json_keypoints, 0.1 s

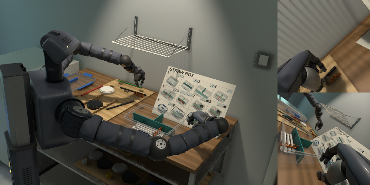R 657 -227 916, 9 49 -87, 14 86 50, 26, tips 15 26 124, 24 67 125, 6 67 125, -10 40 66, -22 39 59. L 674 342 904, 11 4 -99, -95 -29 -11, 6, tips 15 -32 124, 16 -62 125, 6 -44 74, -10 -40 66, -21 -39 59. Base. Camera -247 -1222 1705, 46 78 -43, 87 -48 6
{"right": {"points": [646.4, -286.0, 1020.1, 653.7, -246.8, 904.6, 660.2, -207.4, 927.6], "thumb": [14.6, 26.2, 124.3], "index": [23.6, 67.1, 125.4], "middle": [6.5, 67.4, 125.2], "ring": [-9.8, 40.4, 66.1], "little": [-21.7, 39.4, 59.5]}, "left": {"points": [660.9, 337.9, 1022.9, 661.1, 338.6, 902.2, 686.0, 346.1, 905.2], "thumb": [15.0, -31.6, 124.1], "index": [15.8, -61.9, 125.1], "middle": [6.4, -43.6, 74.1], "ring": [-9.9, -40.1, 66.2], "little": [-21.2, -39.3, 59.5]}, "base": [0.0, 0.0, 0.000]}

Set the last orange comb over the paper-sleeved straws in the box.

{"right": {"points": [646.7, -286.1, 1019.5, 654.0, -246.9, 904.0, 660.4, -207.2, 927.2], "thumb": [14.8, 26.0, 124.3], "index": [24.1, 67.7, 125.7], "middle": [6.5, 67.8, 125.2], "ring": [-9.8, 40.6, 65.8], "little": [-21.5, 39.4, 59.5]}, "left": {"points": [674.2, 358.6, 997.9, 667.4, 356.0, 877.4, 691.6, 366.3, 878.7], "index": [15.7, -61.7, 125.0], "middle": [6.3, -43.9, 73.4], "ring": [-10.0, -40.0, 66.1], "little": [-20.7, -39.0, 59.1]}}
